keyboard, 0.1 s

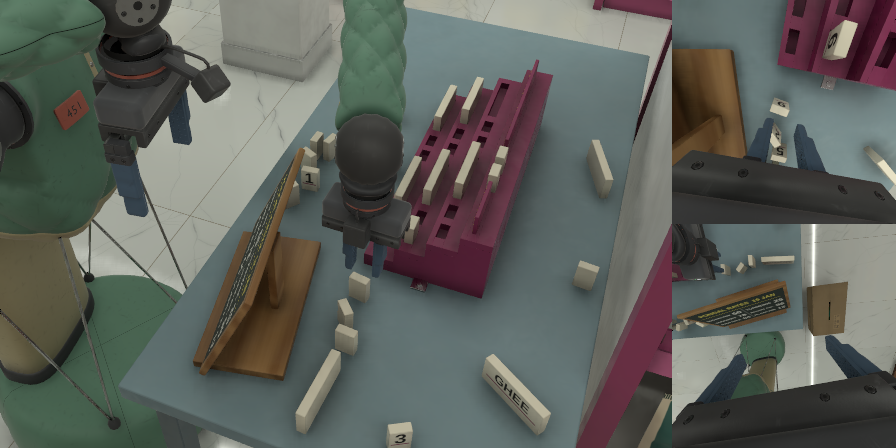R -187 518 607, 0 100 0, -24 0 -97, 110. L 43 787 713, 0 100 0, 92 0 -40, 30. Base. Camera 877, 0 70 71, 100 0 0

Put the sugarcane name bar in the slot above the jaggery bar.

L> a9 r1 s25
